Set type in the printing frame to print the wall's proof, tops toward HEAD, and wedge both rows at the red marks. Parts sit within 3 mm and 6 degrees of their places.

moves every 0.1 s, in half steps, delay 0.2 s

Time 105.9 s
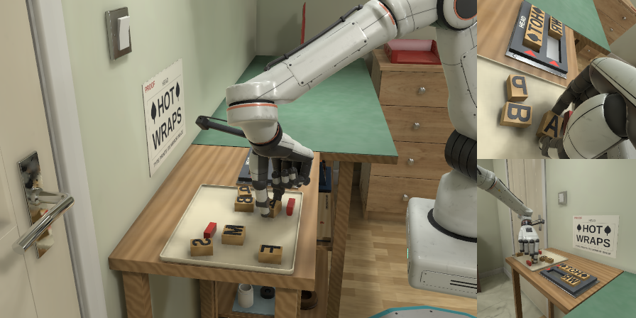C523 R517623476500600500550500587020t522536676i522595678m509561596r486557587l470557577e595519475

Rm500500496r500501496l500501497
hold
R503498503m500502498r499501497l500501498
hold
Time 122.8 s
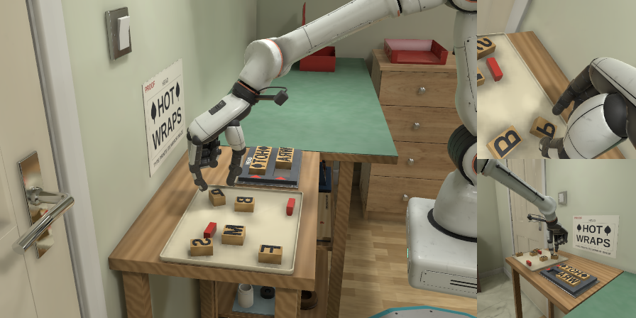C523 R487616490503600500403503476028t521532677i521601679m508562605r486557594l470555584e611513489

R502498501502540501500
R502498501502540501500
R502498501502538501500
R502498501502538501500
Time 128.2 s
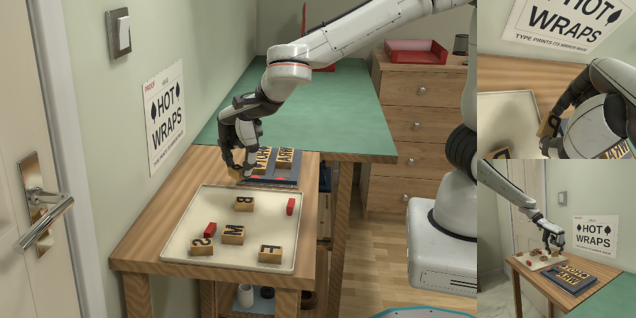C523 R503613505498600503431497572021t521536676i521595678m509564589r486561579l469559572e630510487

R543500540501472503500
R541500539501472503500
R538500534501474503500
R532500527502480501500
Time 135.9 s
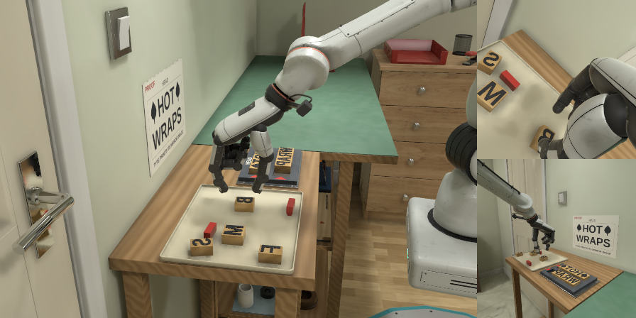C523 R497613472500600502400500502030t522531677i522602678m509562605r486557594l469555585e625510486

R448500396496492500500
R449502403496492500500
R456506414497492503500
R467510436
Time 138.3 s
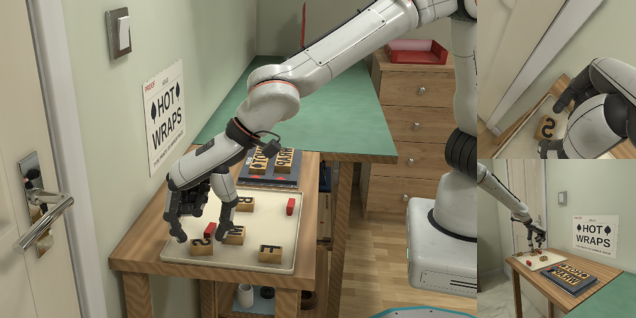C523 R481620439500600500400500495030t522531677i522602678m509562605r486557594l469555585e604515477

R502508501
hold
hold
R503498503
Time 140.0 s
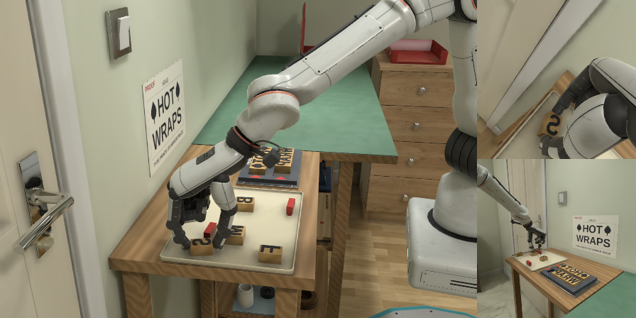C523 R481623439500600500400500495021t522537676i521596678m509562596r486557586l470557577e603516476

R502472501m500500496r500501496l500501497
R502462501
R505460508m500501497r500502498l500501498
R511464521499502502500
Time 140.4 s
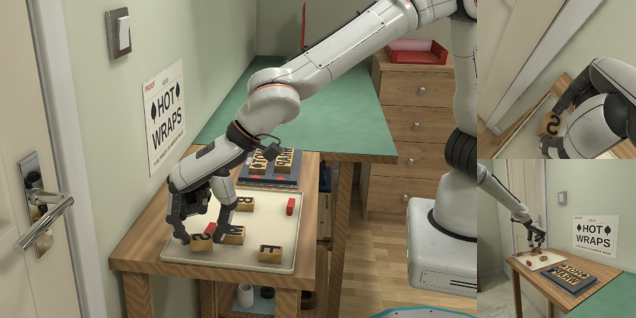C523 R481618439500600500400500495021t522537676i521596678m509562591r486559581l469559573e605515477

R524476544499504502500
R541486567499506502500m500501500r499502499
R552494588499508502500
R556496599499508502500
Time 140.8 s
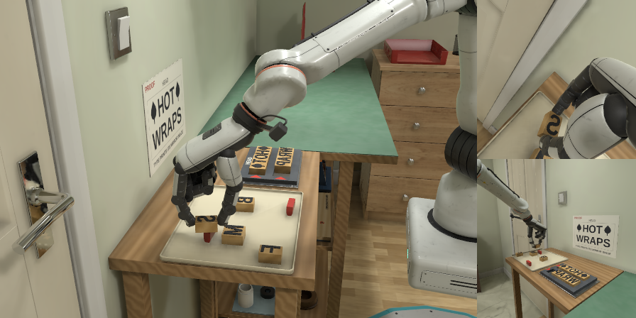C523 R486613448499600500400499498021t522537676i521596678m509564589r486560580l469560572e613512481

R559498602501510503500
R559500604501510503500
R560500607501510503500
R559500604501508503500
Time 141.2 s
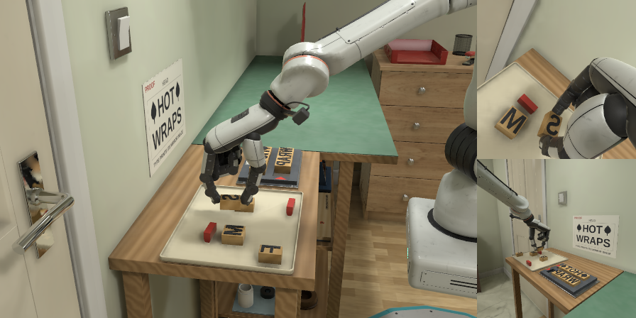C523 R498613470495600499400495505022t522537676i521596678m509564589r486561579l469560572e629510486

R560500605502508501500
R559498604502510501500
R560498607502510501500
R560500607502510501500
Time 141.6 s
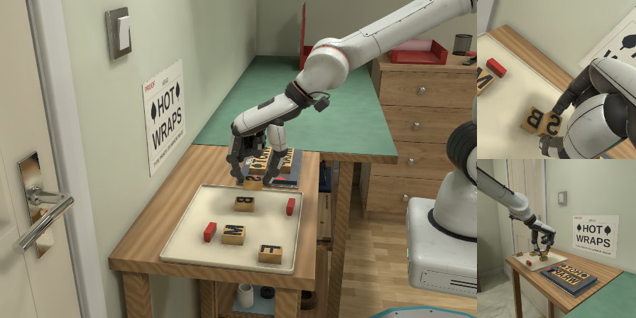C523 R509613489493600499401493511022t522537676i521596678m509564589r486561579l469560572e640511486

R557504603504508501500
R553506597504508501500
R543508579502508501500
R530510555
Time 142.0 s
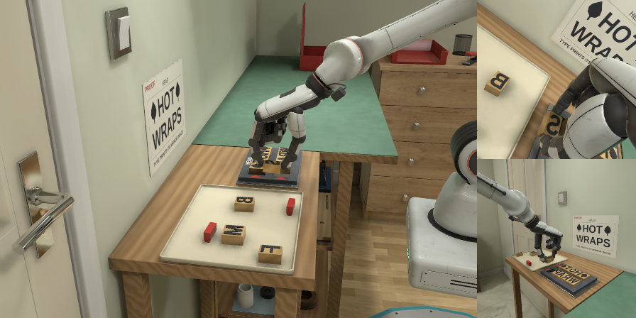C523 R522613514490599500402490518022t522537676i521596678m509564589r486561579l469560572e651513479

R518508531503502499500
R506504513
hold
R499500502
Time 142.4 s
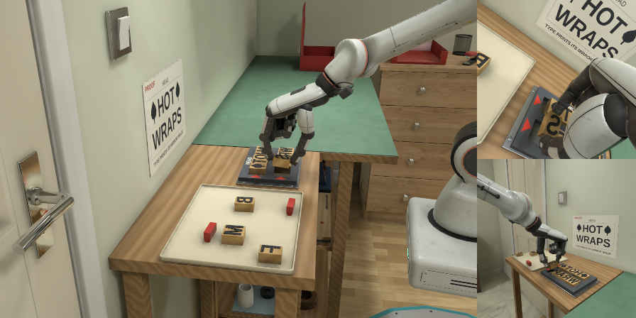C523 R526615521489599500403489520022t522537676i521596678m509564589r486561579l469560572e651513477

hold
R501504503
R501514503501502498500
R503520503
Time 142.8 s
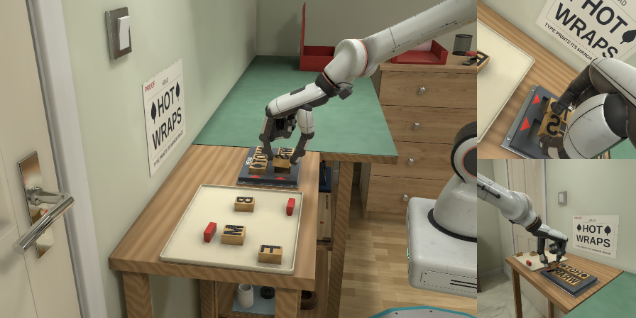C523 R526615522490599501403490520022t522537676i521596678m509564589r486561579l469560572e651513477

R502520501
R502516501
R500512500t499508499
R504506501
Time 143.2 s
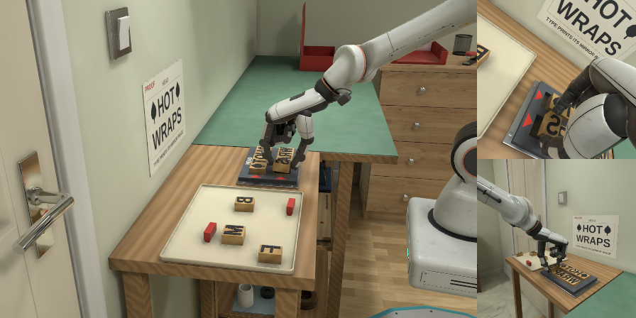C523 R527619522491600501403491521022t522537676i521596678m509564589r486561579l469560572e649512478

R509502499
R510500497501500498500
R503502499498500493500
R500504500497500490500t501505499
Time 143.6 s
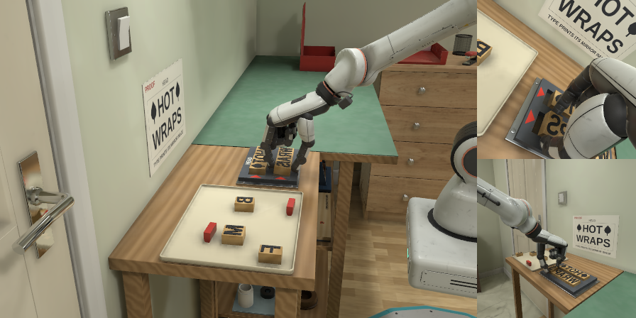C523 R528620522491600501403491521021t521538677i521597678m509564589r486561579l469560572e649512478

R499504502499500491500
R499502504
R499502508
R501500509
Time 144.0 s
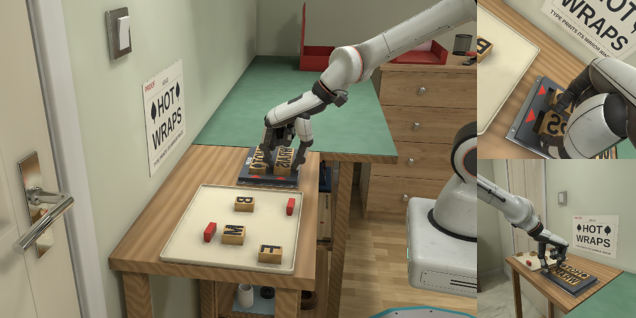C523 R527621522496600501402496521021t521538677i521597678m509564589r486561579l469560572e646512480

hold
hold
R501500503
hold
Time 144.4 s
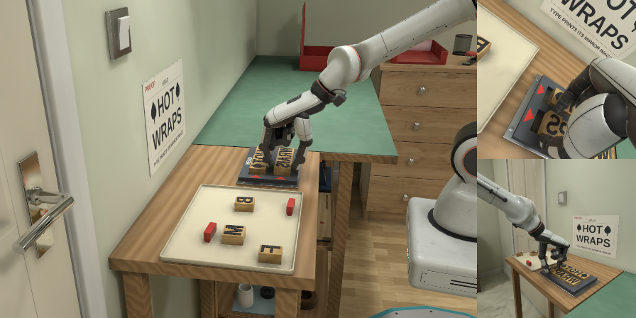C523 R527621523496600501402496521021t522537677i521596678m509564589r486561579l469560572e646511480

hold
R501498503t499507499
Rt499505499i501494499
Rt500502500i500498500
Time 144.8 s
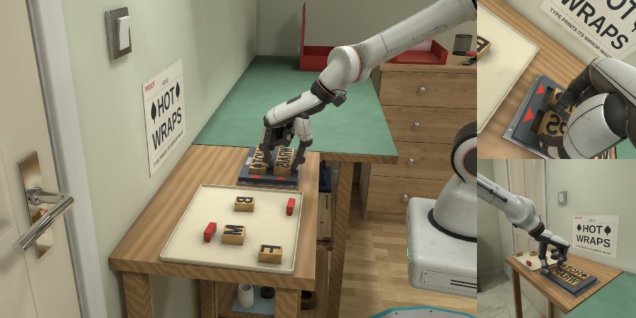C523 R527621523496600501402496521021t522537677i521596678m509564589r486561579l469560572e646511480

Rt500499500i500501500
Rt500499500i500501500
Rt500498500i500502500
hold
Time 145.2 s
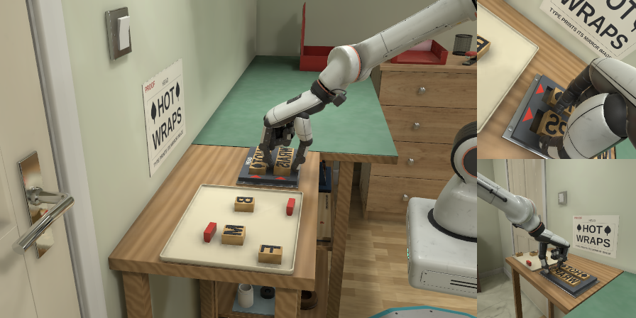C523 R527621523496600501402496521024t522536677i522598678m509564589r486561579l469560572e646511480

hold
Rt500498500m500498506r500498505l501498504
Rm500499508l500498504
R501498503m499500508r500497509l501497508
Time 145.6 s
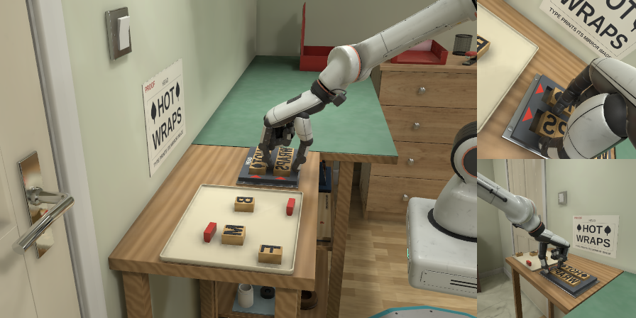C523 R527621523496600501402496521025t522534677i521599678m509563591r486560581l469559573e646511480

R503496508m499500508r500499506l500499505
R504496512m500500503r500500505l500500504
R502494516m500500503r500500503l501500502
R503488514m500500503r500500503l501500502
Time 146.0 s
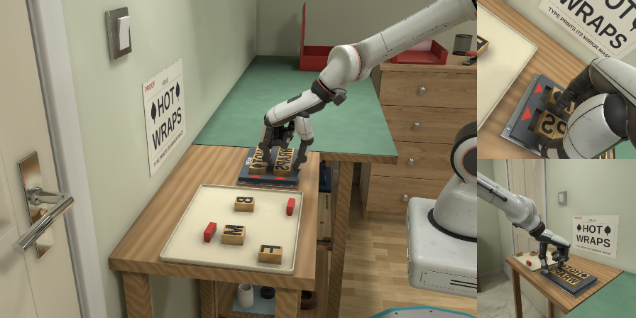C523 R528620525496600501402496521026t522533677i522600678m509562601r486558589l469557581e646511479

R503482510m500499505l501500502
R502480505m500500503r500499502l500500502
R500482504m500500502l500499502
R501488503
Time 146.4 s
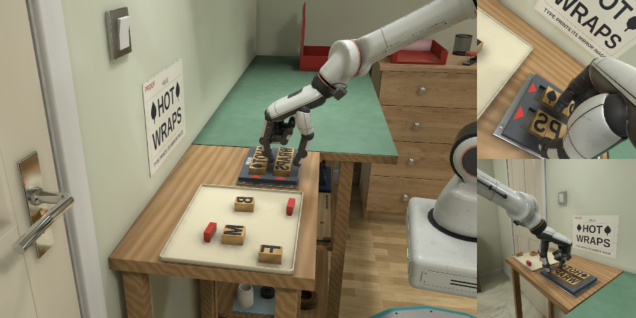C523 R528617527496600501402496521026t522533677i522600678m509562605r486558593l469556583e646512479

hold
Rl501500500
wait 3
R499500497
hold
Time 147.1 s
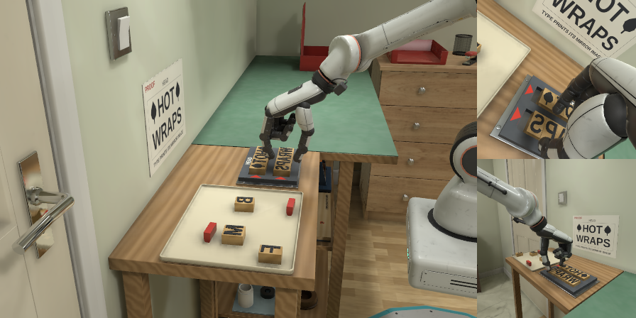C523 R528616527496600501402496521026t522533677i522600678m509562605r486557594l470556584e647512478

hold
hold
R500492489498492499500t500498500i500502500
R500486477498480499500
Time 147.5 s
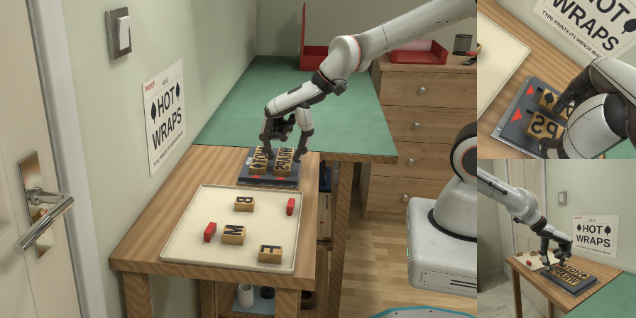C523 R528616527496600501402496521026t522533677i522600678m509562605r486557594l470556584e647512478

R499486457500460500500
R500492440501444498500
R498496426499434497500
R498498416496426499500
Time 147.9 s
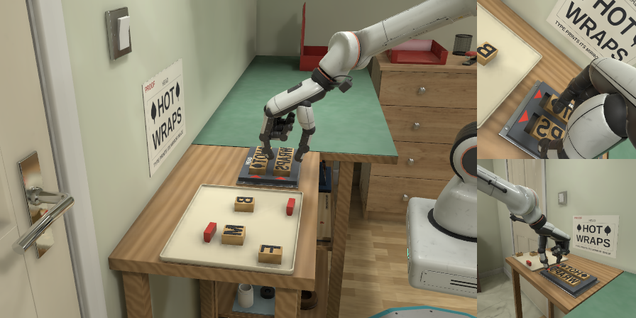C523 R528614520497600501400497500029t522532677i522602678m509562606r486557594l470556584e646512479

R499500414496424499500
R499500414497422497500
R499500414497422497500
R499500414496424499500
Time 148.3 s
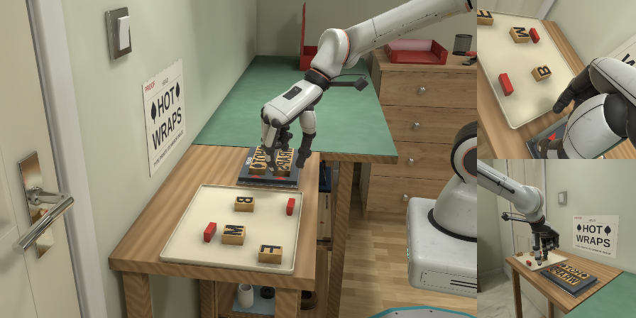C523 R528613502498600501415499448029t522531677i522602678m509562606r486557594l470556584e639511483

R501504419496428499500
R500508427497434497500
R500510444497450497500
R500510466496468499500
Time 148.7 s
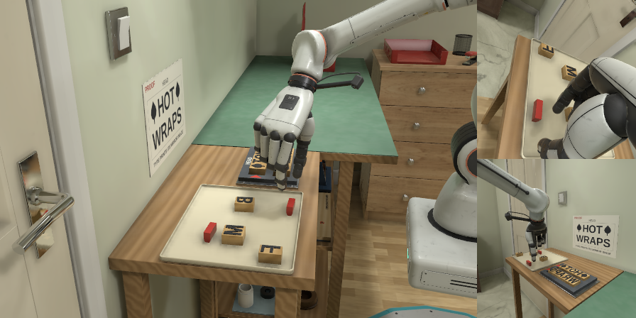C523 R528614484499600501456501410029t522531677i522602678m509562606r486557594l470556584e628510488

R502506484496484499500
hold
hold
R502500501
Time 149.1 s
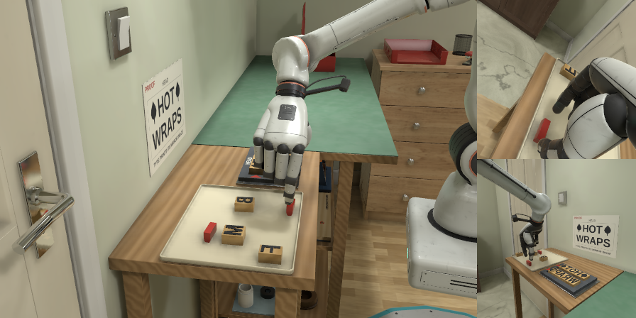C523 R527616477500600501476500403029t522531677i522602678m509562606r486557594l470556584e623511489

hold
hold
R502506501500504500500
R501514503500506500500
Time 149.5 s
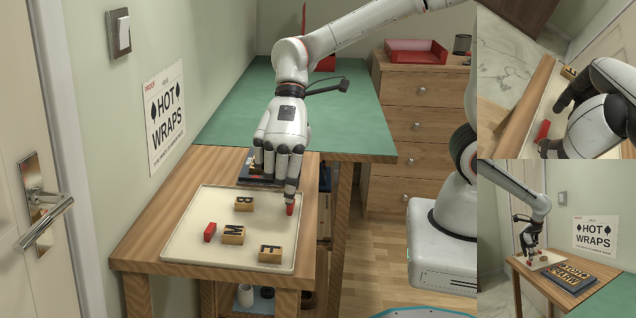C523 R527616477500600500475500403029t522531677i522602678m509562606r486557594l470556584e623511489

R501522503
R501524503
R502522501
R502516501
